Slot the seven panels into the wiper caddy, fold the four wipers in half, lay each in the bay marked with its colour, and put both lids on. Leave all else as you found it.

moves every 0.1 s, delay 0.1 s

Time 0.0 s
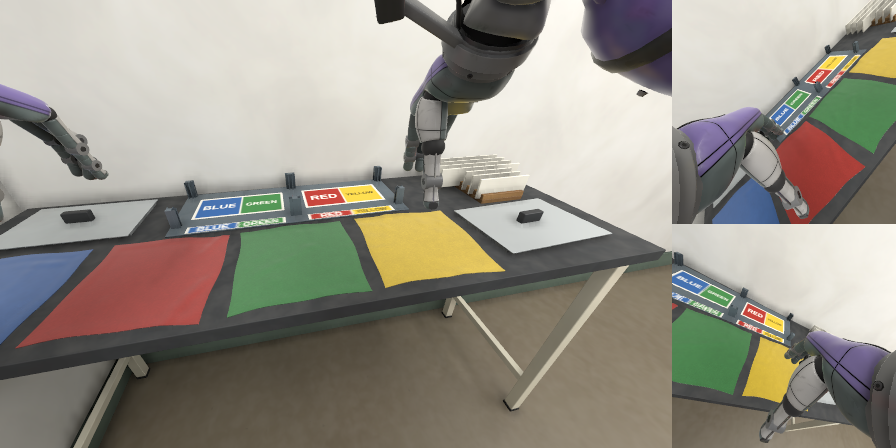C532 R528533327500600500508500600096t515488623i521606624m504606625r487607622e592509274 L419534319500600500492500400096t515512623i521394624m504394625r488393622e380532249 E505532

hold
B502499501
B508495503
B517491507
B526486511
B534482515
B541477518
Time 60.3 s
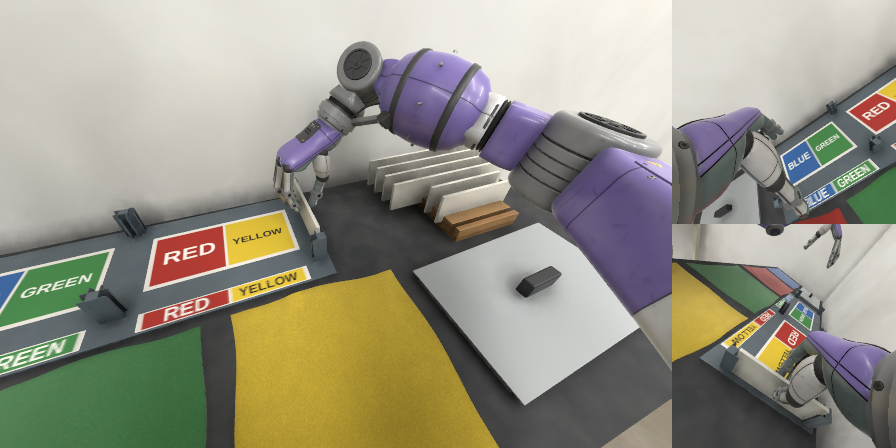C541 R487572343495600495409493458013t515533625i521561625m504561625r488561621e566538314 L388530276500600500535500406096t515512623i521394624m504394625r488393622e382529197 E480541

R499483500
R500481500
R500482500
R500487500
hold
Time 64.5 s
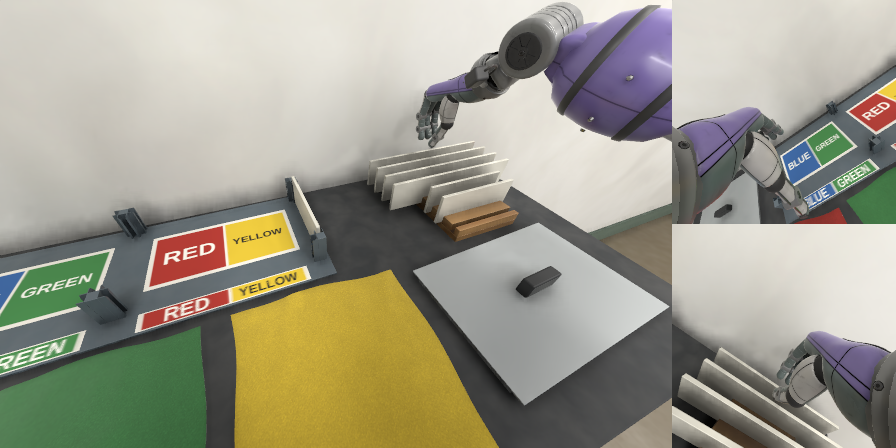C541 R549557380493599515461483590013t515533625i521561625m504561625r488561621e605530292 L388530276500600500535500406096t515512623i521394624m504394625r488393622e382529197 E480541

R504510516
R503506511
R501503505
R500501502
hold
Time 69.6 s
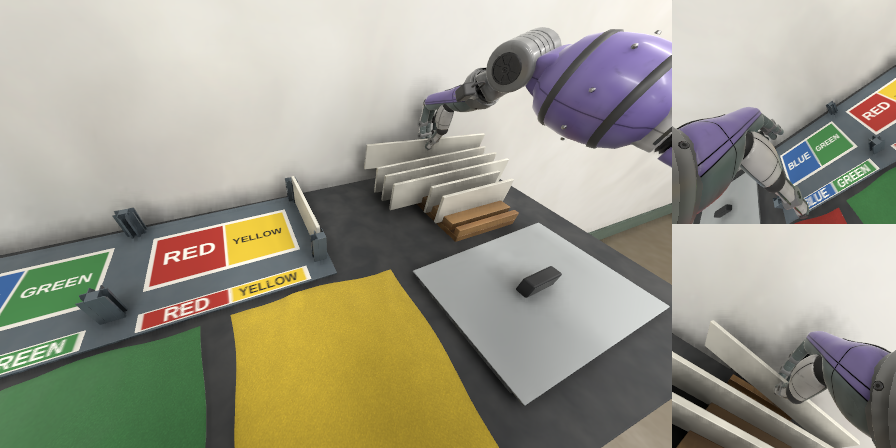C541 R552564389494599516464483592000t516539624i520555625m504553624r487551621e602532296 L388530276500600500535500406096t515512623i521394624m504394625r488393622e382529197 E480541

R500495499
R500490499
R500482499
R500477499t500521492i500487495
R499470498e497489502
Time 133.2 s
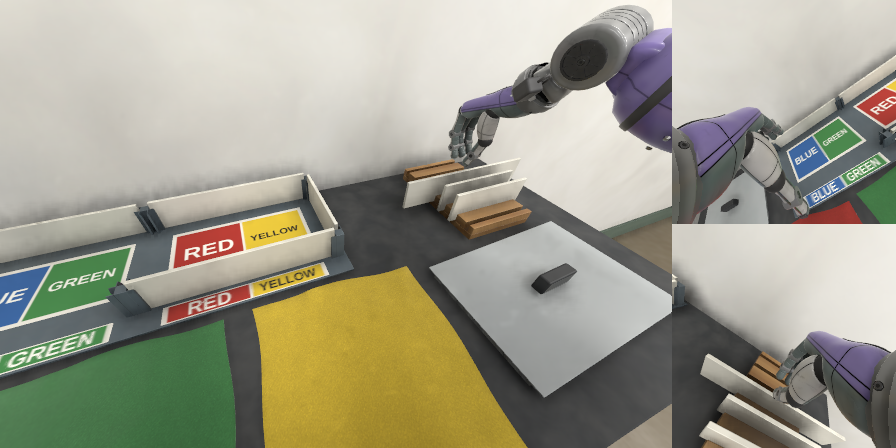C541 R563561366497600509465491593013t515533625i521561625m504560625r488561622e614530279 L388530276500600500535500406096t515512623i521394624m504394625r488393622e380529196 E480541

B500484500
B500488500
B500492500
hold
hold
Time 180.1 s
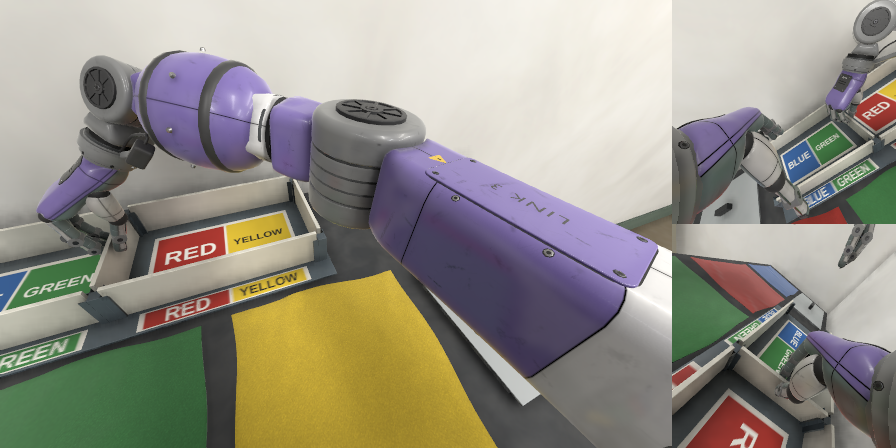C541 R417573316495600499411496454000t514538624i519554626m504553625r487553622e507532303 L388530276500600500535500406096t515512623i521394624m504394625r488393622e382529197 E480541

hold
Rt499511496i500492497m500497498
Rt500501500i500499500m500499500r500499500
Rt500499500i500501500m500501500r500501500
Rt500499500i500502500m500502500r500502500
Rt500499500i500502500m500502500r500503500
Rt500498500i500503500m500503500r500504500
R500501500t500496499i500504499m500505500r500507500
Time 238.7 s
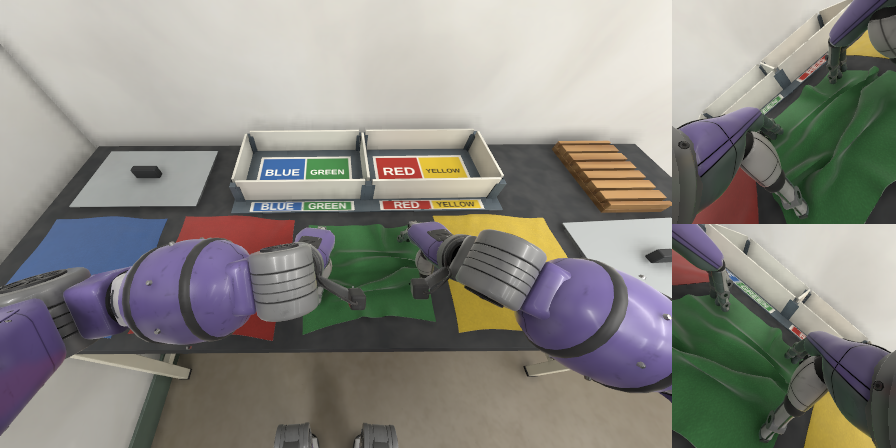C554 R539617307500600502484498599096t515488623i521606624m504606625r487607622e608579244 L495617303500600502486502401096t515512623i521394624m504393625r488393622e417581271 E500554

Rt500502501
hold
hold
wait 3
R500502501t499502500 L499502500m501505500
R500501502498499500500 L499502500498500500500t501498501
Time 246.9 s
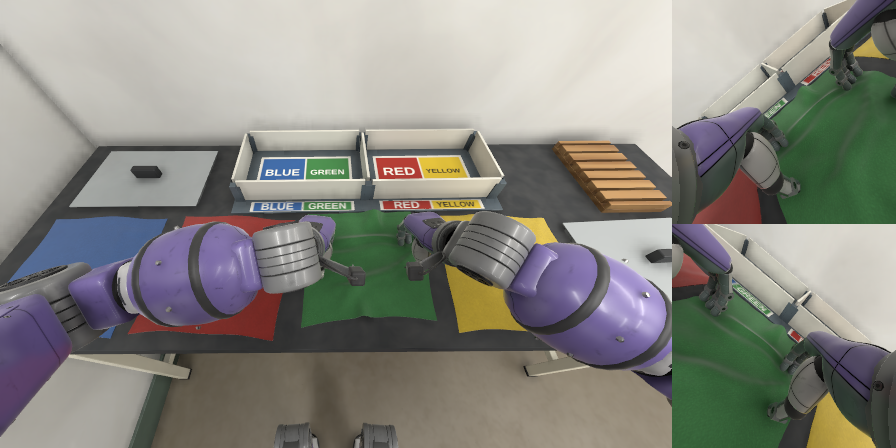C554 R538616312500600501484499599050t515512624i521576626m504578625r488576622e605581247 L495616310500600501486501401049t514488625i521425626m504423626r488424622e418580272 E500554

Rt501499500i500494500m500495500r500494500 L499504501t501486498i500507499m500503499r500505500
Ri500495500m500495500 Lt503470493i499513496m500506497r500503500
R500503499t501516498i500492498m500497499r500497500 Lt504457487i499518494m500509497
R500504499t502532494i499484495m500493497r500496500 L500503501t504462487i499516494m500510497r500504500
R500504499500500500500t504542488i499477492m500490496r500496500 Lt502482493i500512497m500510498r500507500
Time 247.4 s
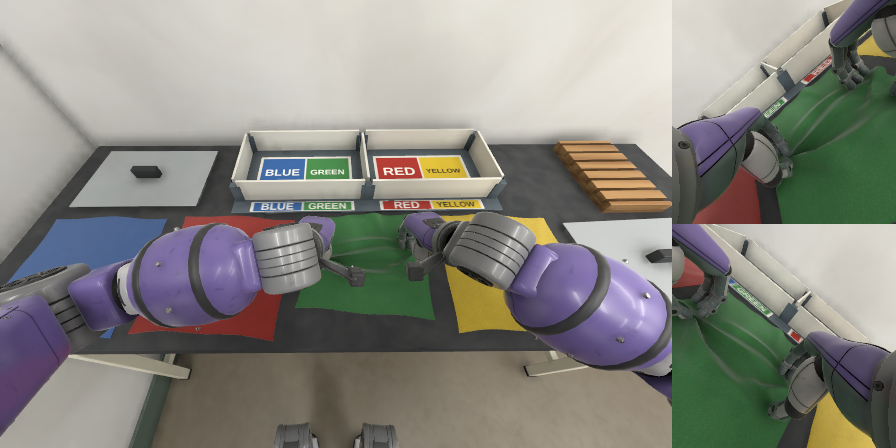C554 R538616312500600501484499599042t515512624i521570626m504568625r488568622e605581247 L495617310500600501486501401009t516461619i520442622m504433623r488432622e417581272 E500554

Rt504537488i499482494m500490497r500495500 L500502500t501494499i500510498m500506500r500508500
Rt502517494m500492499r500493500 Lt500500502i500508499m500502501r500507500
R500502500t501508498i500492499m500496501r500493500 L499504500t499504503i500505500m500500502r500506500
R500503500t500502500i500494500r500493500 Lt499506504i500504500r500505500
Rt500499501i500495500m500498501r500494499 L499504500t498508504i500502500r500504500
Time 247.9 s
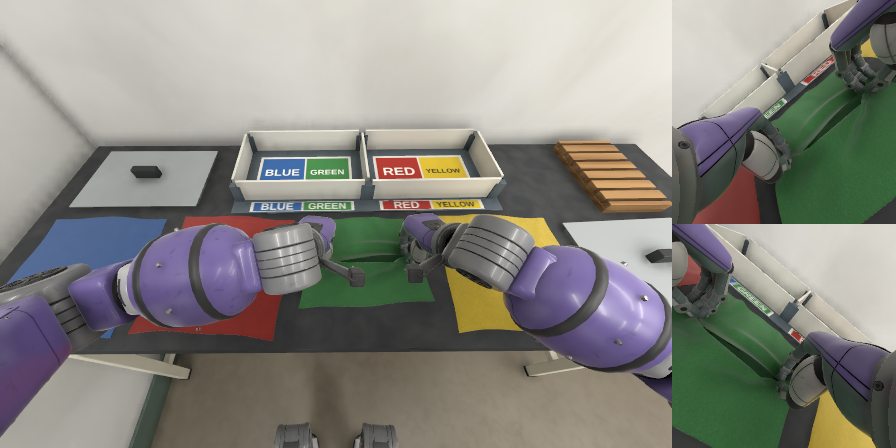C554 R538617312500600502484498599000t516540620i521555623m504557623r488558622e605581247 L495617310501600502486502401000t518455619i521444624m504441623r488443622e417581272 E500554

R500504500t500497502i500496500m500498501r500495499 Lt498507503m500501501r500503500
Rt500496502i500498500m500499501 Li500500501r500503500
Rt500495502i500499501r500497500 Lt499505501
Rt500496502
R500504498t500495502m500500501r500498500 L499503499t499504502
R500504498 Li500499501
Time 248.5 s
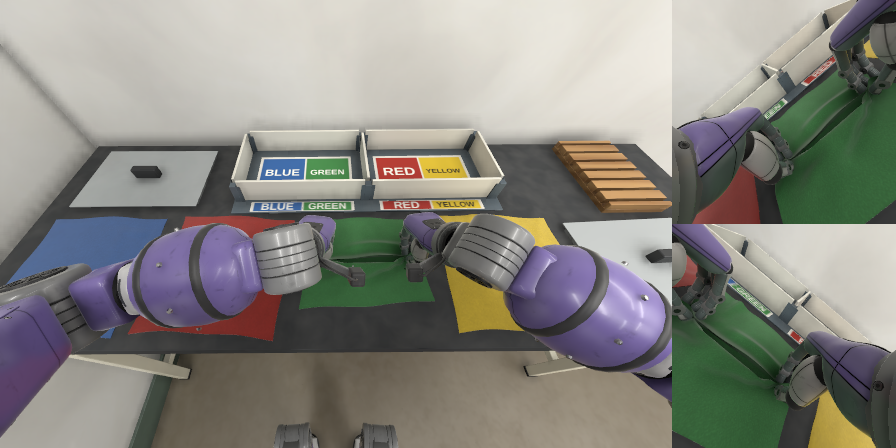C554 R538617312499600502484498599003t516536622i521552624m504555624r487551621e605581247 L495616310501600502486502401004t516463623i521446624m504442624r488447622e418581272 E500554

Rm500499501r500498500
Lm500501501r500501500
Lr500502500
Li500500501
Lt499502500m500501500r500502500
Lm500502500
R500504498t500504499i500496499m500497499 Lt500493498i500504498m500504499
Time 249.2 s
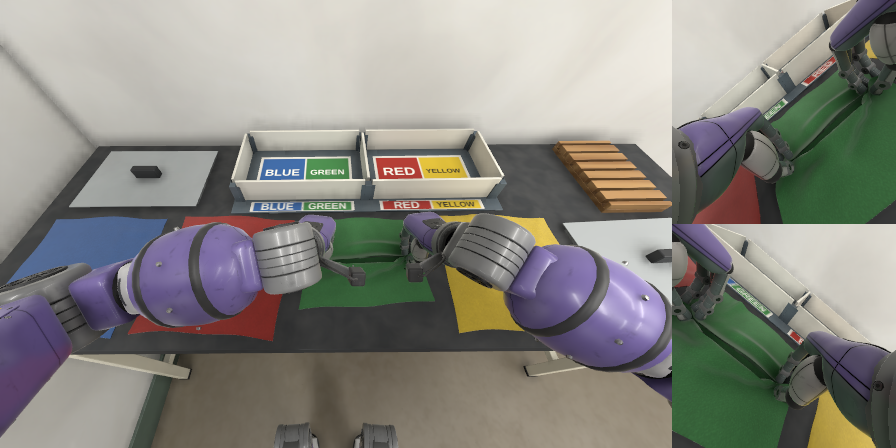C554 R538616312500600502484498599003t516535623i521552624m504555625r487549622e605581247 L496616310501600502486502401005t515464624i521447626m504443625r488450622e418581272 E500554

Rt501516494i499489496m500494497 Lt502480493i499511495m500507497
R500503498t503528487i499483492m500490495 L499503499t504469485i498518491m501510495
Rt504531485i499480490m500490496r500499500 Lt504469484i498521490m501509496r500501500
Ri499479490r500498500 Lt504469484
Rt504531485i499478490m501491497 Lm500508497r500501500
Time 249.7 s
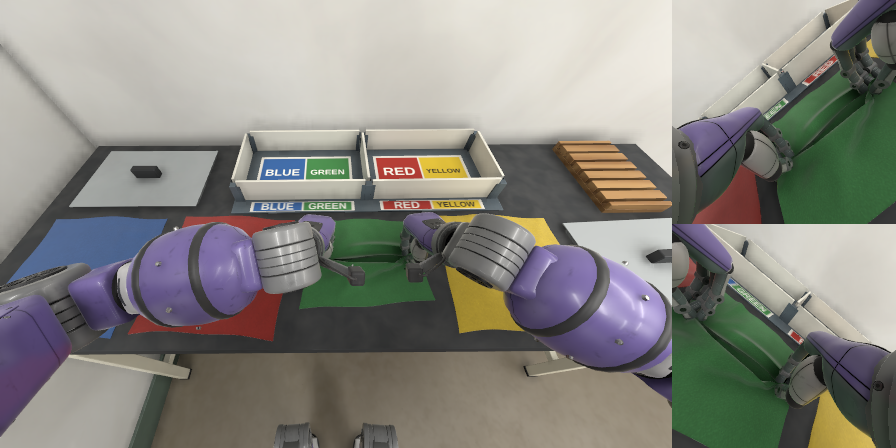C554 R538616312500600502484498599000t515538622i520552625m503550624r487548622e606581247 L495616310501600502487502401000t516458622i522447625m505449623r488451622e418580272 E500554

Rt504532484i498477490m502491496 L499503498t504471484i497523489m500508496r500502500
Ri498476489m502490496 Lt504471484m500509496
Rt504533483i497476488m502490495 L499503499i497524489
R500503499t504534483i497475488m501489495
Lt504470483i497525488
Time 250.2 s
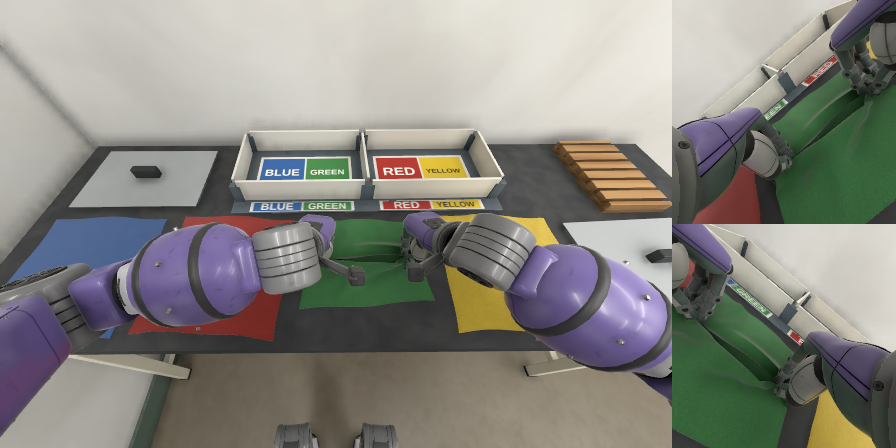C554 R538616312499600502484498599000t517537623i521551626m507549625r487547622e605581247 L495616310501600502486502401000t516457622i522446626m504449624r488453622e418581272 E500554

Lm500509495
Rt503536481i497475487
Rm502491495 Lm501509496
Rt503536482 Li497525488
Lt504469483
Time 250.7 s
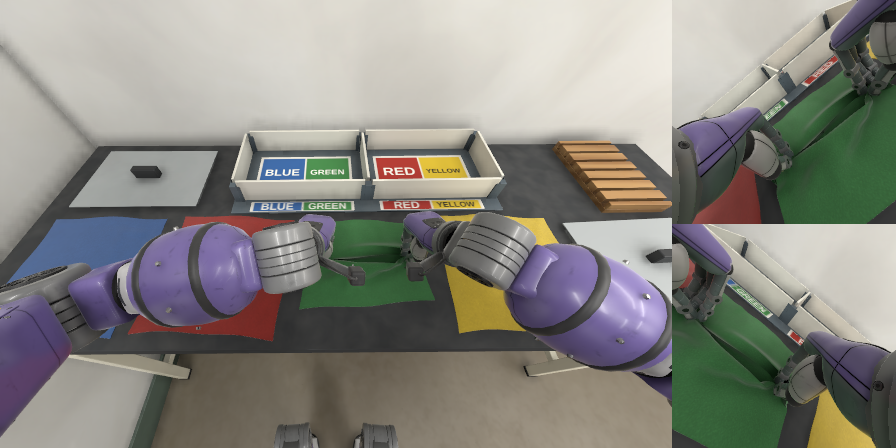C554 R538616312499600502484498599000t517537624i521551626m503546624r487547622e605581247 L495616310501600502487502401000t516457622i522447626m503451623r488453622e418580272 E500554

hold
Rm503491495 Li497526488
R501502499t503536481 L499502499m502508496
R501500499 L499500499t504468482
R501497499 L499496499m501509495
R500493499 L499493499t504468482
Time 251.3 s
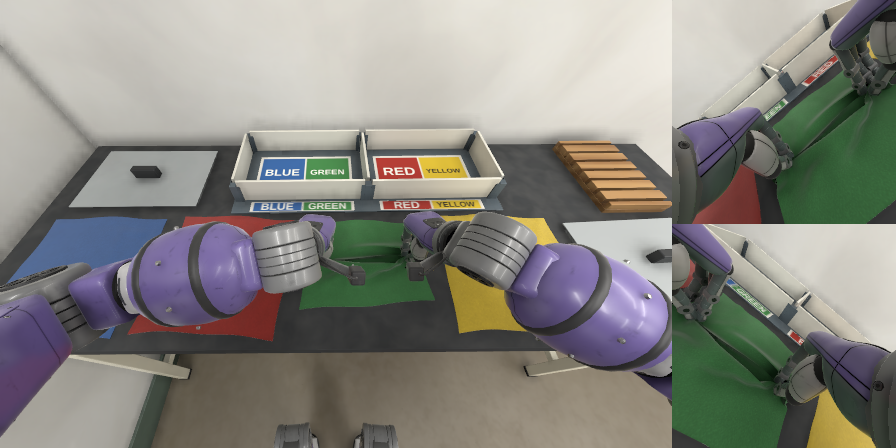C554 R538616312499600501484499599000t517538624i521551626m503546625r487547621e605581247 L495616310501600501486501401000t516457623i522448626m506451624r488453622e418580272 E500554

R500490500 L499490499
R500489500 L500489500
R500489500 L500489501
R501490500 L500490500
R501493500 L500493500
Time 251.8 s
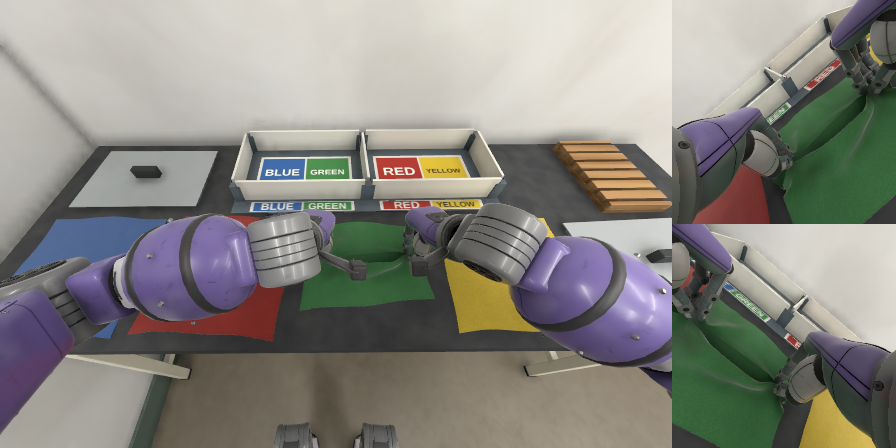C554 R538611311500600501484499599000t517538624i521551626m503546624r487547621e606580249 L495611310500600501486501401000t516457623i522448626m507451625r488453622e418579273 E500554

R500495500 L500495500
L500497500
hold
hold
hold
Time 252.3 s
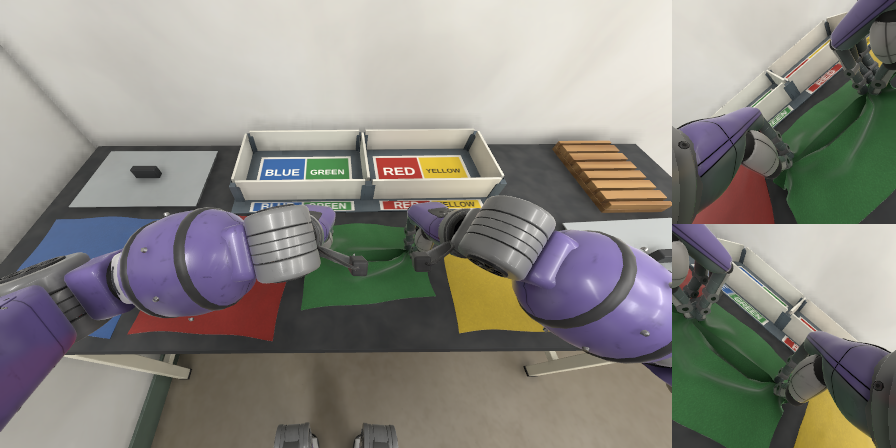C554 R538609312500600501484499599000t517538624i521551626m503546624r487547621e606579250 L495609310500600501486501401000t516457623i522448626m507451625r488453622e418579274 E500554

R500497500 L500498501
R500495501 L500495501
R500491501 L500491501
R500488501 L500488501
R500484501 L500484502
R500480502 L500481503
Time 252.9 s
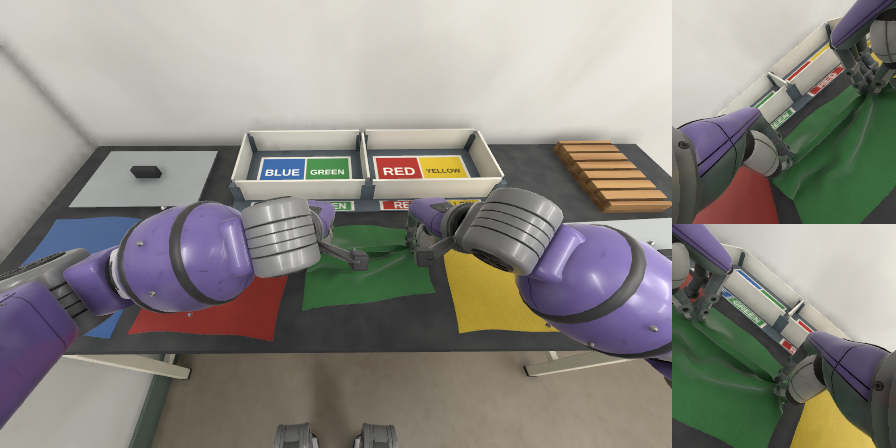C554 R538606312500600501484499599000t517538624i521551626m503546624r487547621e605578251 L495606310500600501486501401000t516457623i522448626m507451625r488453622e419578275 E500554

R500478502 L500479503e504490511
R500477502 L500477503500499500500e504489512
R500479502 L499478503
R499480503 L498479503
R496482504500499500500 L496482505
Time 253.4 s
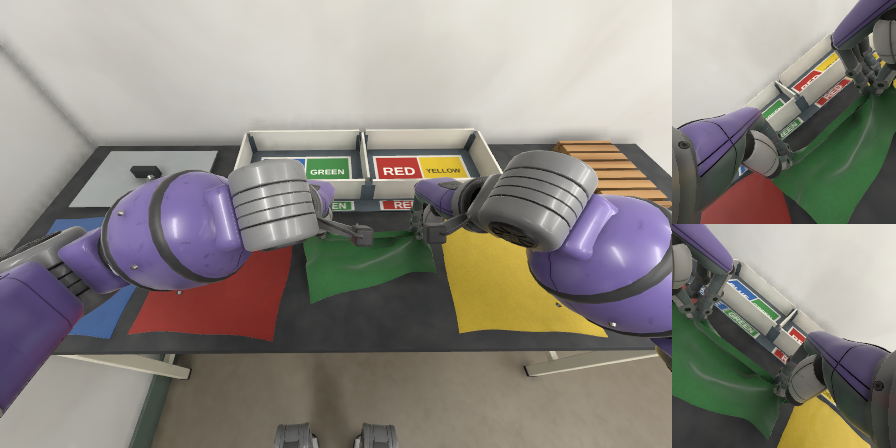C554 R538595313500600501484499599000t517538624i521551626m503546624r487547621e604576257 L495595312500600501487501401000t516457623i522448626m507451625r488453622e421573280 E500554

R494484505 L494485506
R492487506 L491488507
R490490507 L489490507
R487492509 L487492508
R485494510 L485494510
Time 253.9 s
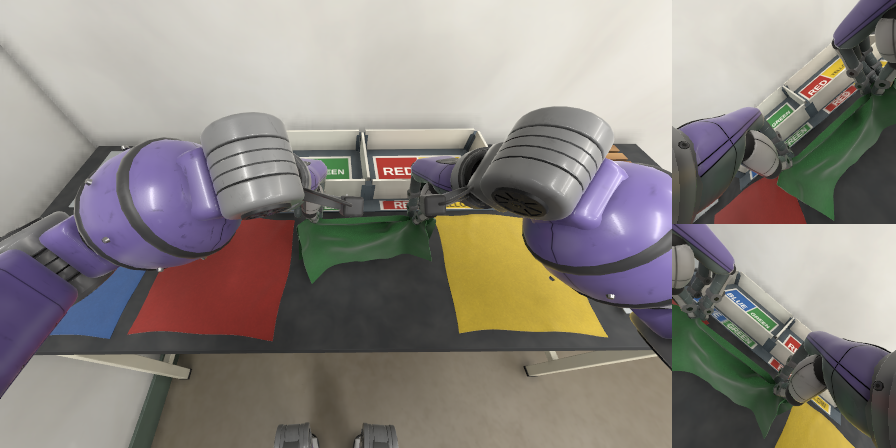C554 R534587315500600501483499598000t517538624i521551626m503546624r487547621e600575265 L492587314500600501487501401000t516457623i522448626m507451625r488453622e419570282 E500554

R483497510 L483498511
R482499511 L481499512
R481500512 L480500511
R481500512 L480500512
R481500511 L481501512e483492491
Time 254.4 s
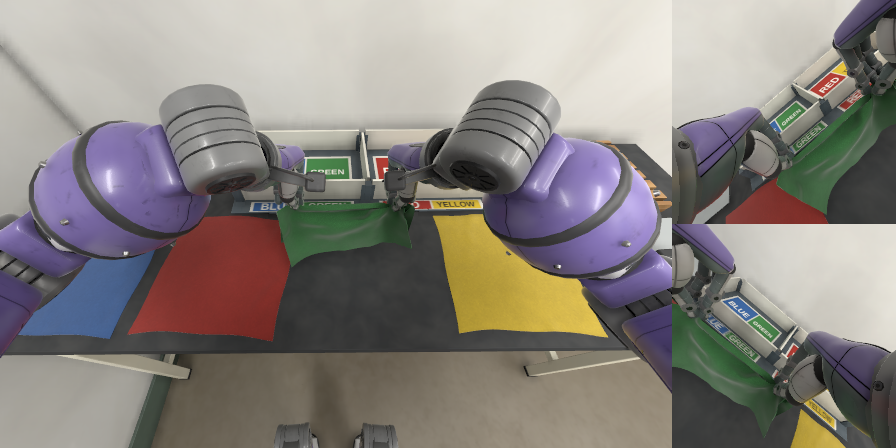C554 R526585321500600501483499599000t517538624i521551626m503546624r487547621e591576273 L483585320500600501487501401000t516457623i522448626m507451625r488453622e411567279 E500554

R481500512 L481500512
R480500512 L480500511
R480500512 L480500511
R481500511e484496512 L480500512
R481500511 L481500512
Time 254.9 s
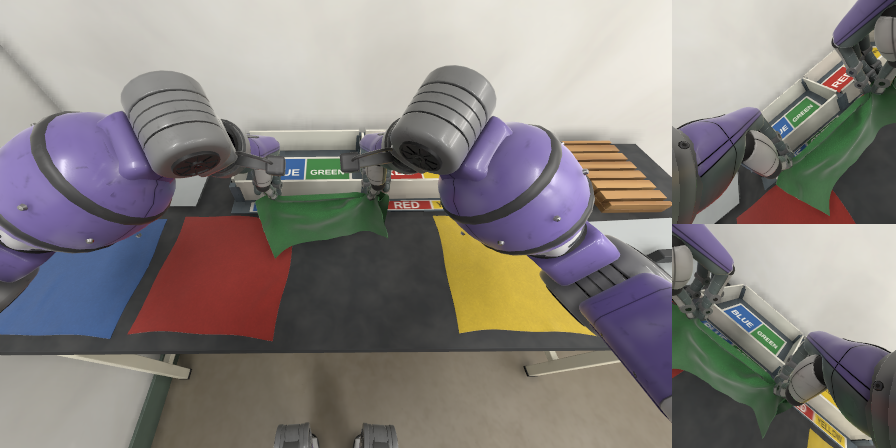C554 R515585327500600501483499599000t517538624i521551626m503546624r487547621e581576280 L473586326500600501487501401000t516457623i522448626m507451625r488453622e404564274 E500554

R482500511 L481500512
R482500511 L482500511
R484500510 L484500509
R488500508 L487500507
R491500505 L491500505
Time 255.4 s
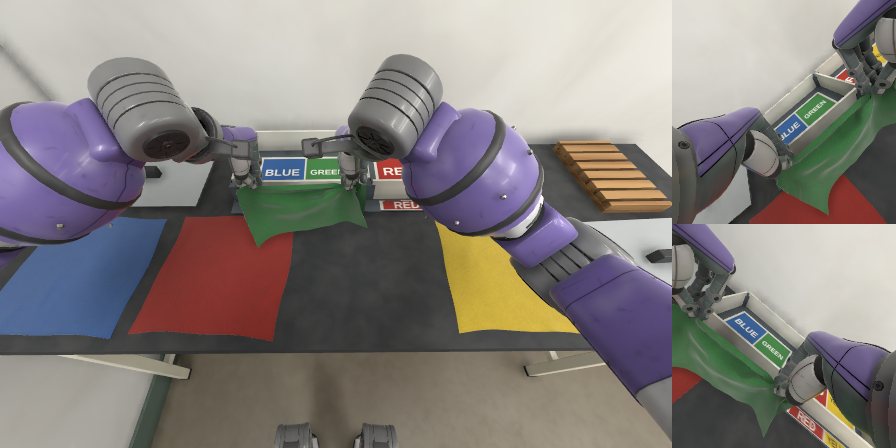C554 R506586332500600501483499598000t517538624i521551626m503546624r487547621e572575285 L463586332500600501487501401000t516457623i522448626m507451625r488453622e398561270 E500554

R494500503 L494500504
R497500502 L497500502
hold
R500500500
L500500500
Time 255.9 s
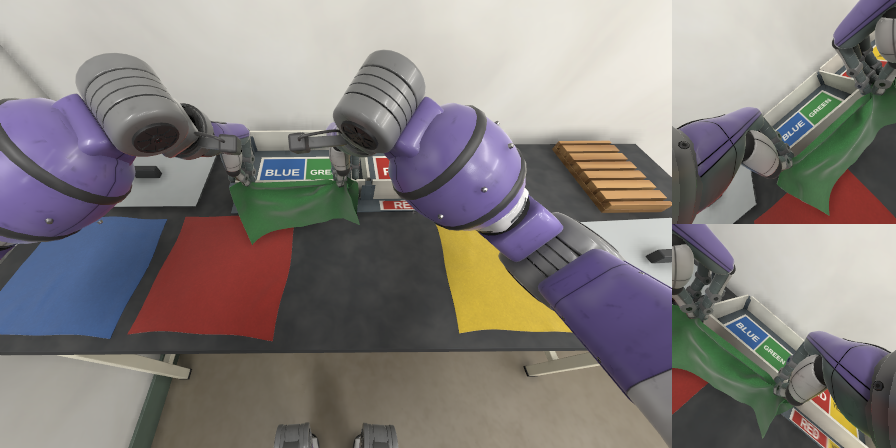C554 R503585334500600501483499599000t517538624i521551626m503546624r487547621e569574286 L461586333500600501487501401000t516457623i522448626m507451625r488453622e397560268 E500554

hold
hold
hold
hold
R500501501 L500501501
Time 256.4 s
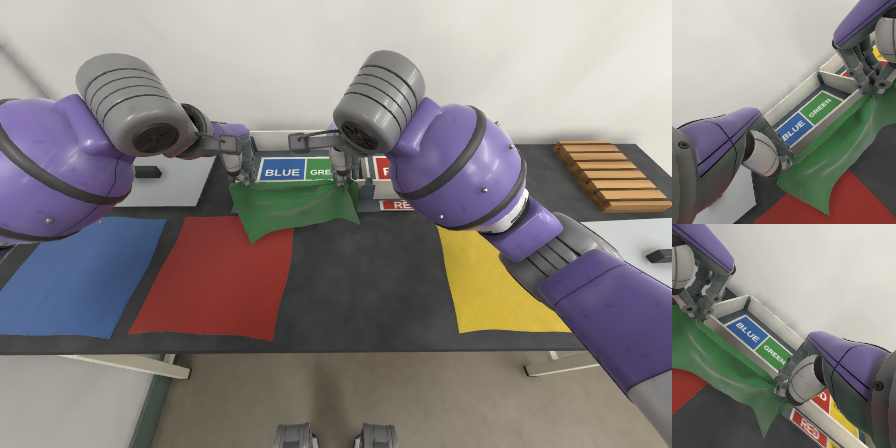C554 R503585334500600501483499598000t517538624i521551626m503546624r487547621e569574286 L461586333500600501487501401000t516457623i522448626m507451625r488453622e397560268 E500554

R500502503 L500502503
R500504505 L500503505
R500505507 L500504506
R500506508 L500506508
R500507510 L499507510
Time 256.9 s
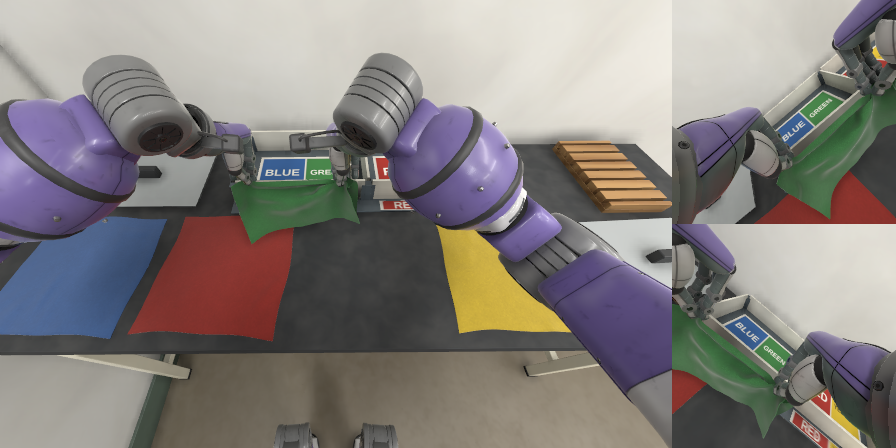C554 R503587336500600501483499598000t517538624i521551626m503546624r487547621e569574286 L461587335500600501487501401000t516457623i522448626m507451625r488453622e398561269 E500554

R501508511 L499508511
R501508512 L500508512
R500508511 L500508512500500501500
R500508511 L500507512
R500508511 L500507511
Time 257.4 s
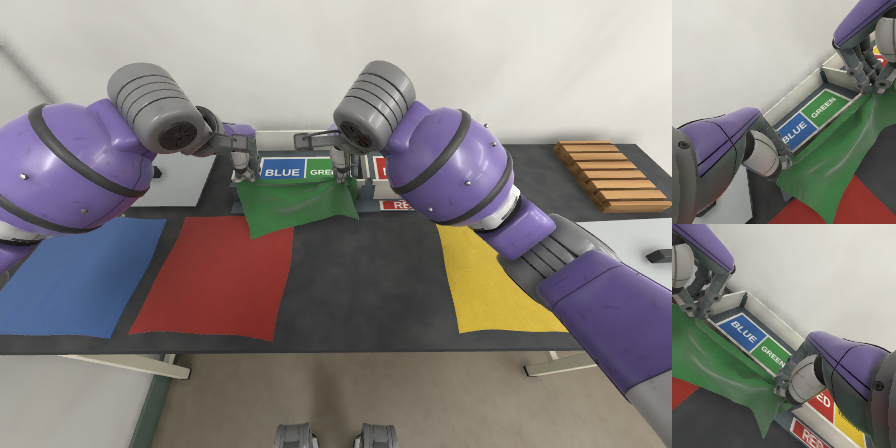C554 R503591342500600501483499598000t517538624i521551626m503546624r487547621e569575286 L461591341500600501487501401000t516457623i522448626m507451625r488453622e400563271 E500554

R500508512 L500508511
R500507512 L499508512
R500506513500500500500 L500507513
R500505513 L500505513
R500504513 L500504513
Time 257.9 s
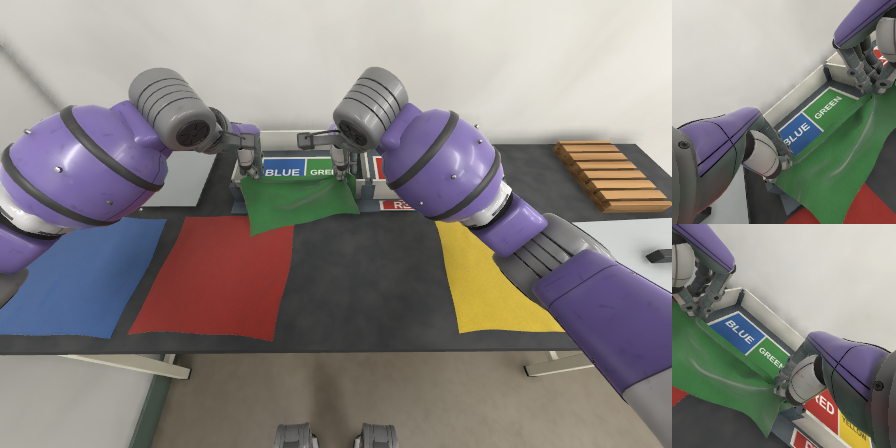C554 R503595348500600501483499598000t517538624i521551626m503546624r487547621e568575286 L460595347499600501487501401000t516457623i522448626m507451625r488453622e403564273 E500554

R500503513 L499503513
R500502514 L500503514
R500502514 L500502514e505497507
R500503514 L500502514
R500503513 L500502513
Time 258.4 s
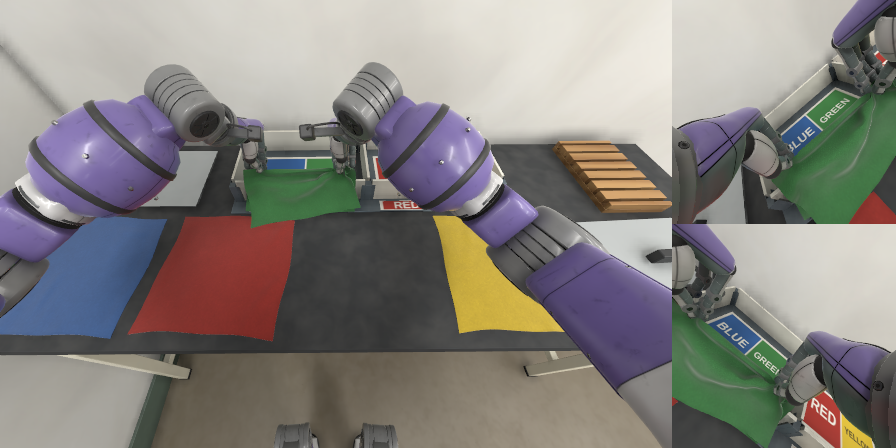C554 R503596355500600501483499598000t517538624i521551626m503546624r487547621e565573288 L460596354499600501487501401000t516457623i522448626m507451625r488453622e406564276 E500554

R500503513 L500503513
R500504512e497494504 L499504513
R500506512 L500507512
R501508510 L500509509
R500510508 L500510508501499500500
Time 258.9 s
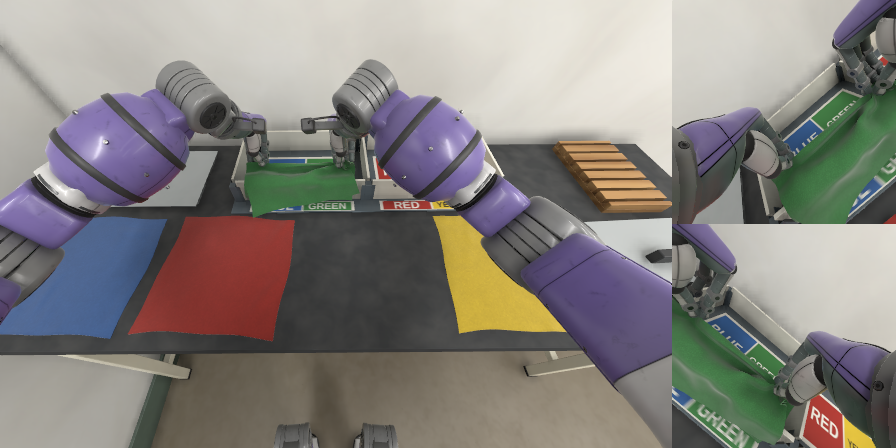C554 R503598361500600501483499598000t517538624i521551626m503546624r487547621e563571290 L460598360500600501487501401000t516457623i522448626m507451625r488453622e409564279 E500554

R500511507501500500500 L500511507
R500513507 L500512507
R500513507501500500500 L499512507
R500512507 L499512507501500500500
R500512507501500500500 L500512507
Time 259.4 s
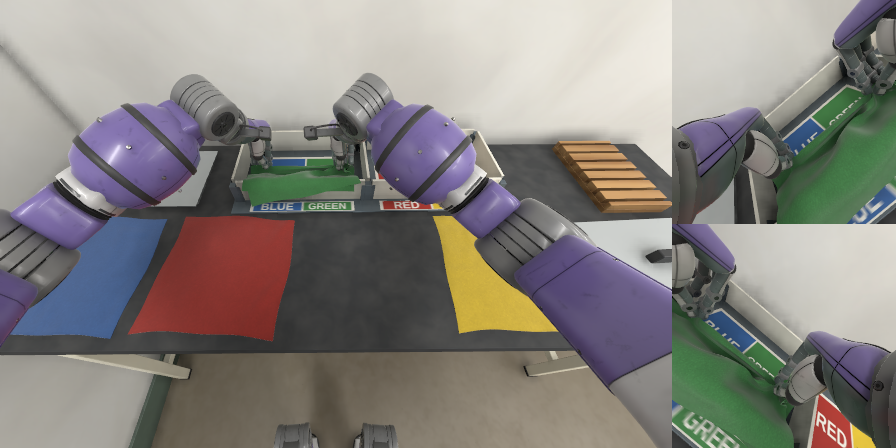C554 R503604365500600502483498598000t517538624i521551626m503546624r487547621e561572290 L460604364500600501488501401000t516457623i522448626m507451625r488453622e412566280 E500554

R500512507 L500512507501500500500
R501512508501500500500 L500511508502500500500
R500510509502500500500 L500511509
R500509510503500500500 L500510509503500499500
R500508510504500501500 L499508510504500499500
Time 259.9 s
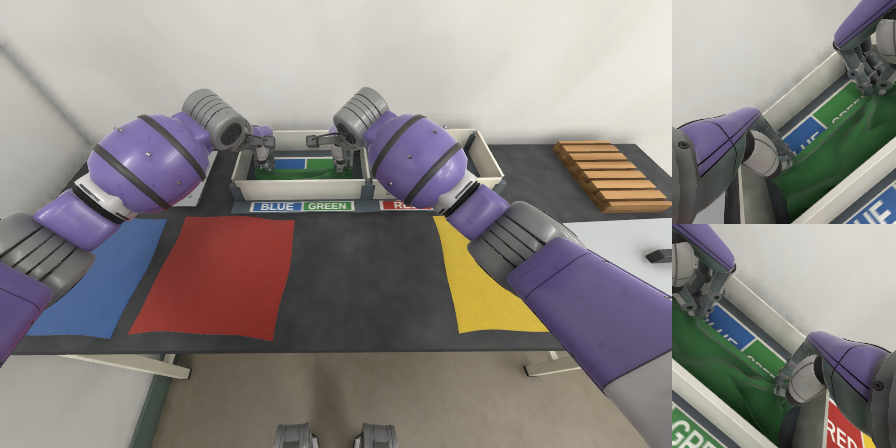C554 R503610369500600503483497598000t517538624i521551626m503546624r487547621e559573289 L460610369500600504488504401000t516457623i522448626m507451624r488453622e415568280 E500554

R500506511504500501500 L499506511504500499500
R500505512504500501500 L500504513504500500500
R500503513505500501500 L500503513505500500500
R501502512505500501500 L500502512505500500500
R500500510505500501500 L499501510504500499500
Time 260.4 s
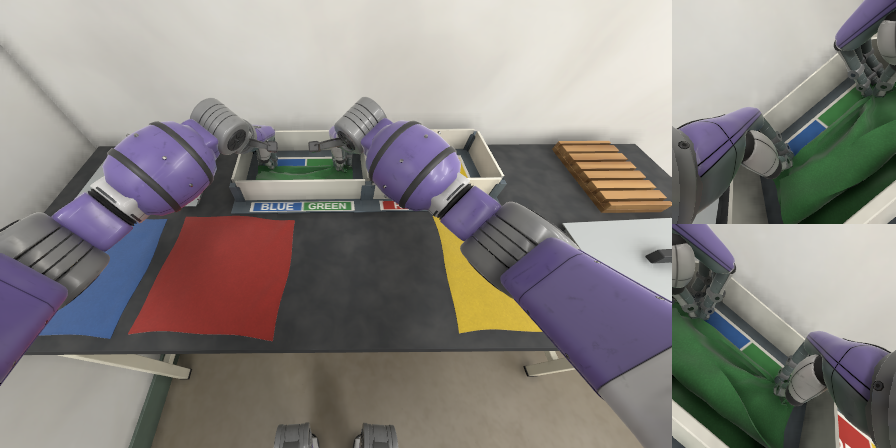C554 R503613376498599510483490598000t517538624i521551626m503546624r487547621e557573289 L460613375501599511488511401000t516457623i522448626m507451624r488453622e417569281 E500554

R500500509504500500500 L499500508504500499500
R500500506503500500500 L500500506
R500501504 L500501504502500500500
L500500503
R500500501 L500500501
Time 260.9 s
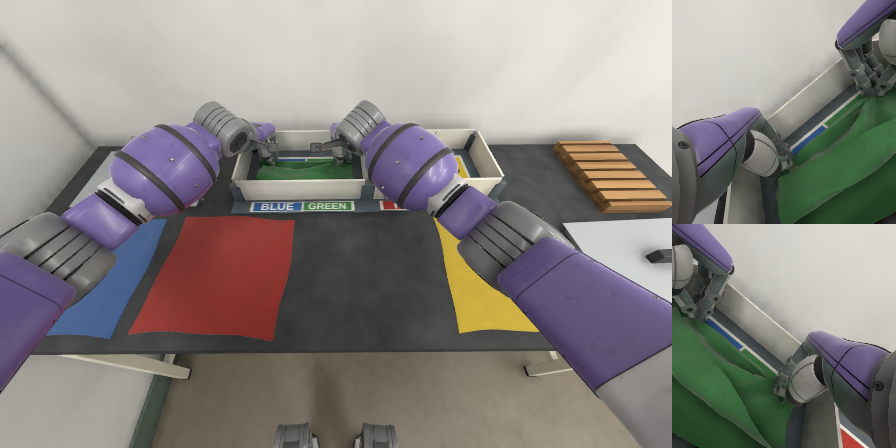C554 R503614380498599516483484597000t517538624i521551626m503545624r487547621e556573290 L460613379502599516488516402000t516457623i522448626m507451624r488453622e419570282 E500554

hold
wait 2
R500498500 L500498500
R500495500 L500495500
R500490500501500500500 L500490499501500500500
R500487499 L500487499
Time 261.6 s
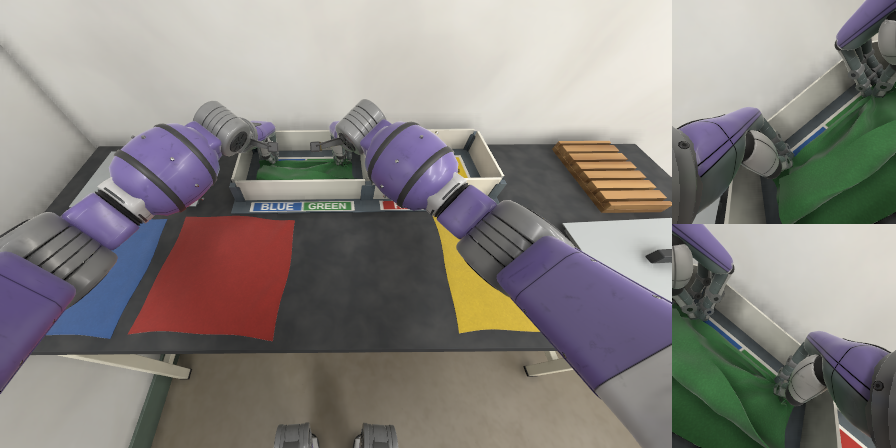C554 R503613380498599516483484597000t517538624i521551626m503545624r487547621e556573290 L460613379502599517488517402000t516457623i522448626m507451624r488453622e419570282 E500554

R501483499501501501500 L500483499
R500481499 L500480499501500499500
R501479499501500500500e507493504 L499479498e492491501
R500478499502500500500 L499479498501500500500
R501477499502500500500 L500477499502500500500
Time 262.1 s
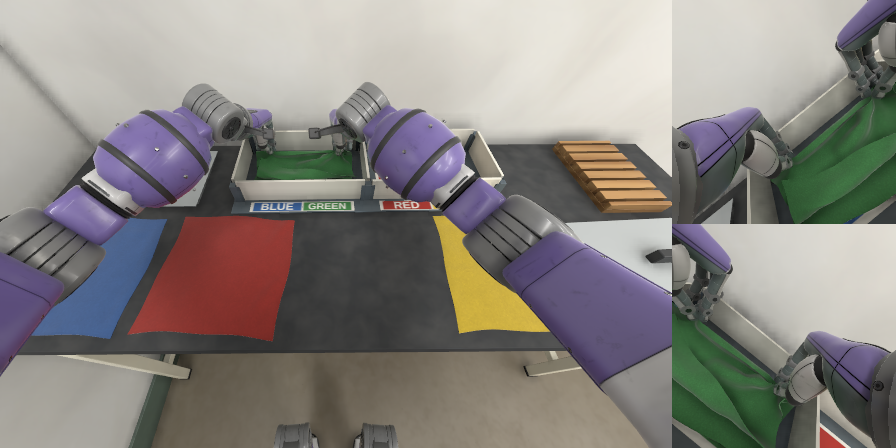C554 R503604380497598518483482597000t517538624i521551626m503545624r487547621e558571291 L460604378502598518488518402000t516457623i522448626m507451624r488453622e416567282 E500554

R500477499503500501500 L500478499503500500500
R500477499504500501500 L500477499504500499500
R500478498505500501500 L500478498505500499500
R501478499506500501500 L500478499506500499500
R500478499507500501500 L499478499507500499500
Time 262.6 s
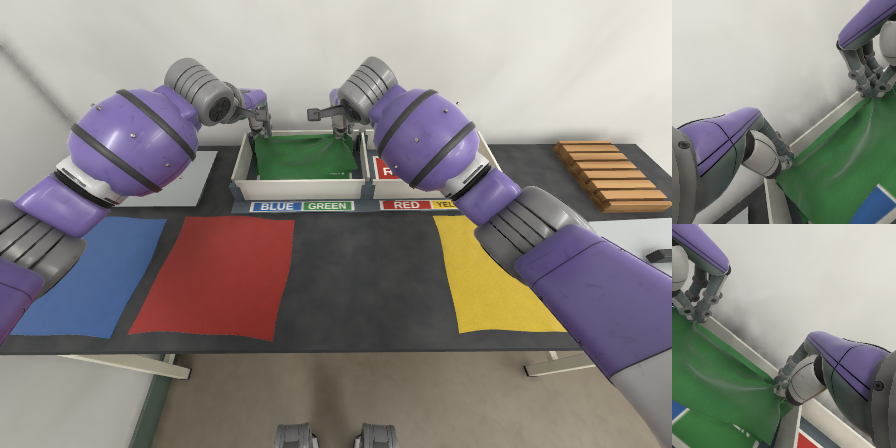C554 R503592379496597524484475596000t517538624i521551626m503545624r487547621e561569292 L460592378503597524488524404000t515457623i522448626m507451624r488453622e413564282 E500554

R500479499507500501500 L499479499508500499500
R500481499507500501500 L499480499508500499500
R501484499507500501500 L500483499507500499500
R501486499506500501500 L500486499506500500500
R500490499504500501500e505498500 L500491499504500500500
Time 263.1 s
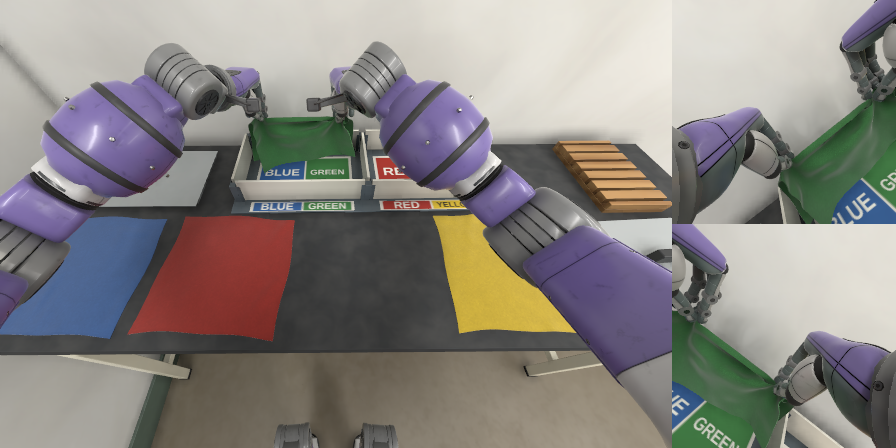C554 R503581379494593536484463592000t517538624i521551626m503545624r487547621e564569291 L460581378505593537489537408000t515457623i522448626m507450624r488453622e410564280 E500554

R500493500503500501500 L499493500
R500496500502500500500 L499497500501500500500
hold
L500500500
hold
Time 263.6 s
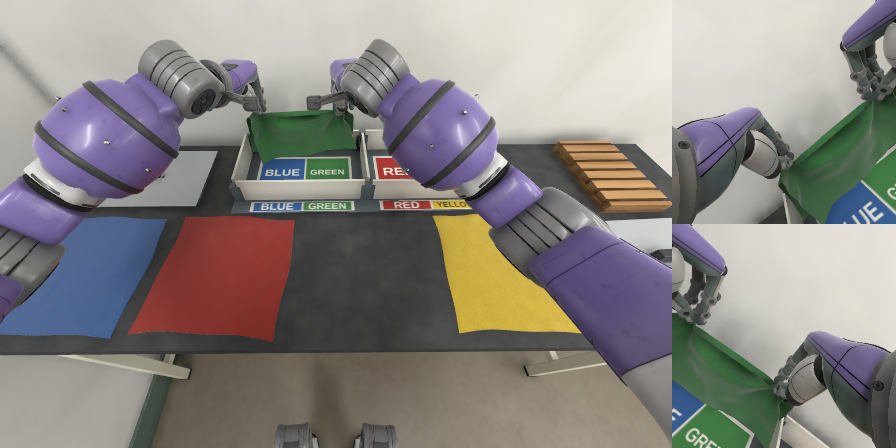C554 R503578379493591541485459590000t517538624i521551626m503545624r487547621e565569291 L460578378505591540488541409000t515457623i522448626m507450624r488453622e409564279 E500554

hold
hold
hold
hold
hold
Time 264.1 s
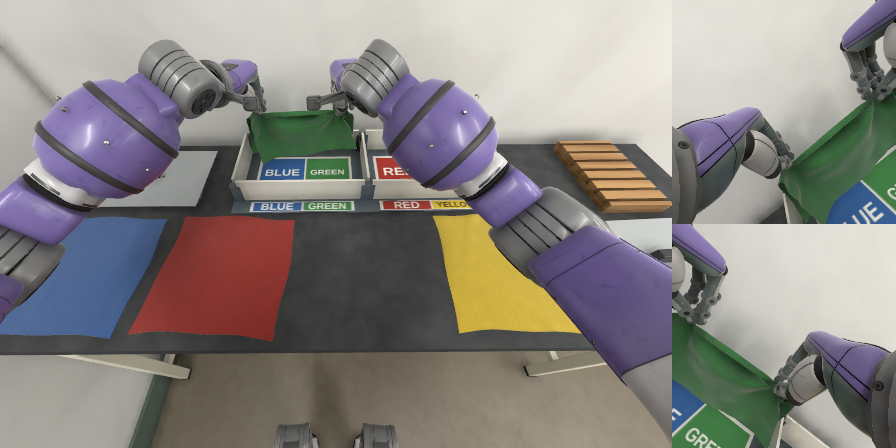C554 R503578379493591541484459590000t517538624i521551626m503545624r487547621e565569291 L460578378505591540488541409000t515457623i522448626m507450624r488453622e409564279 E500554

hold
hold
hold
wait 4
R501500502 L500500502
R501501503 L500501503
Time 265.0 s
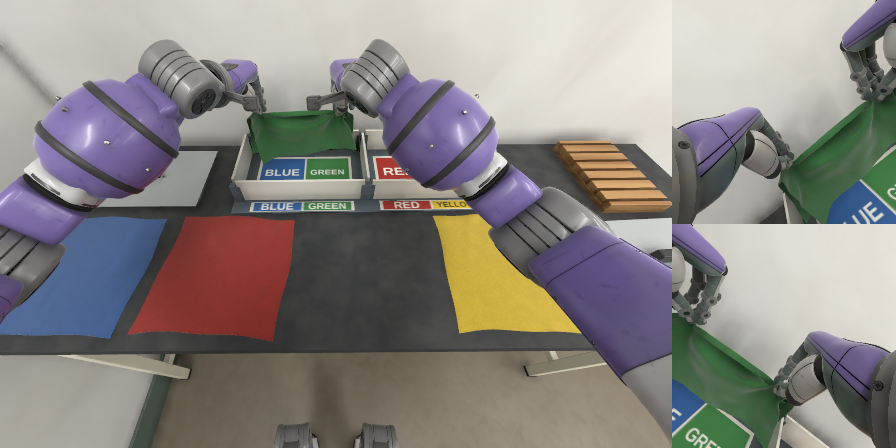C554 R503578379493591541484459590000t517538624i521551626m503545624r487547621e565569291 L460578378505591540488541409000t515457623i522448626m507450624r488453622e409564279 E500554

R500502505 L500502505501500500500
R500502507 L500502507e501498502
R500503510501500500500 L500503510501500500500
R500503512 L499503512501500500500
R500504513501500500500 L500504513
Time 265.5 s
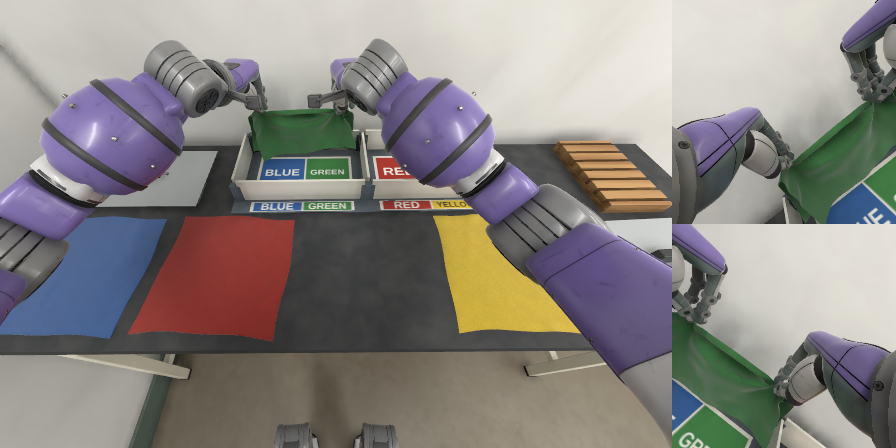C554 R503579382493591541484459590000t517538624i521552626m503545624r487547621e564568292 L460579381505591541489542410000t515457623i522448626m507450624r488453622e411563280 E500554

R499503513502500500500 L500504513501500500500
R500504513 L500504513502500500500
R500504513502500501500 L500503513503500500500
R500503514503500501500 L500502514503500499500
R500502513503500501500 L500502513503500499500
